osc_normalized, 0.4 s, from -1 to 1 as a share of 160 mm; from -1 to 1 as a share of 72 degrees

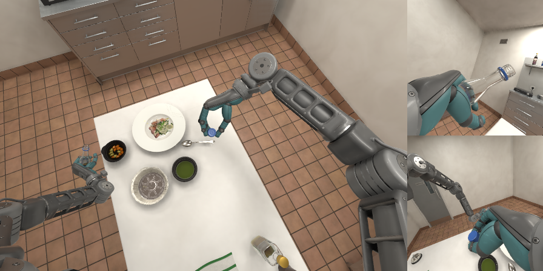R 420 25 478, -73 0 -69, -2 100 3, 15, tips 15 32 124, 20 66 125, 4 59 125, -12 58 122. L 323 611 136, 80 37 -46, 19 -90 -39, 1, tips 14 -13 124, 20 -29 98, 6 -30 89, -9 -30 87. Base. Head 11 69. Camera 215 11 980, 35 7 -93, 20 -98 0

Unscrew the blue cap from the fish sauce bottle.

[0.000, 0.000, 0.000, 0.000, 0.000, 0.000, 1.00, 0.000, 0.000, 0.000, 0.000, 0.000, 0.000, 0.000, 0.000, 0.000, 0.000, 0.000, 0.000, -0.105, 0.021, -0.189, 0.028, 0.223, -0.043, 1.00, 0.000, 0.000, 0.000, 0.000, 0.000, 0.000, 0.000, 0.000, 0.000, 0.000, 0.000, 0.000, 0.000, 0.000, 0.000, 0.000, 0.000]
